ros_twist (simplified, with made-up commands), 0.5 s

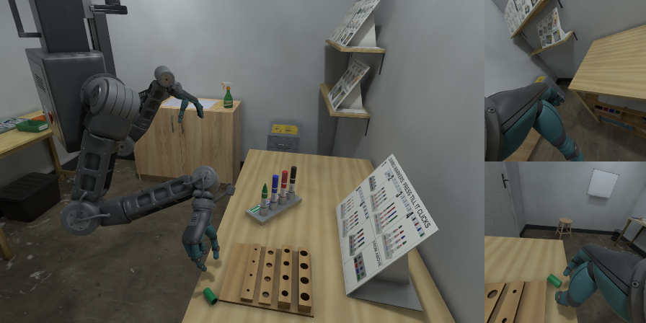R 118 -552 89, 10 -39 -92, -96 -26 0, 21, tips 15 22 124, 15 72 126, 6 44 74, -10 40 66. L 454 70 271, 0 0 -100, -100 0 0, 96, tips 15 12 123, 21 -106 124, 4 -106 125, -13 -107 122. Camera -189 -1026 669, 59 67 -44, 76 -65 2

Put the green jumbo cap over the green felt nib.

right_twist: {linear: {x: -0.042, y: -0.010, z: -0.084}, angular: {x: -0.17, y: -0.02, z: -0.56}}
right_gripper: {position: 0.022}
right_thumb: {thumb_x: 0.000, thumb_y: 0.000, thumb_z: 0.000}
right_index: {index_x: 0.000, index_y: 0.000, index_z: 0.000}
right_middle: {middle_x: 0.000, middle_y: 0.000, middle_z: 0.000}
right_ring: {ring_x: 0.000, ring_y: 0.000, ring_z: 0.000}
left_twist: {linear: {x: 0.000, y: 0.000, z: 0.000}, angular: {x: 0.00, y: 0.00, z: 0.00}}
left_gripper: {position: 0.096}
left_thumb: {thumb_x: 0.000, thumb_y: 0.000, thumb_z: 0.000}
left_index: {index_x: 0.000, index_y: 0.000, index_z: 0.000}
left_middle: {middle_x: 0.000, middle_y: 0.000, middle_z: 0.000}
left_ring: {ring_x: 0.000, ring_y: 0.000, ring_z: 0.000}
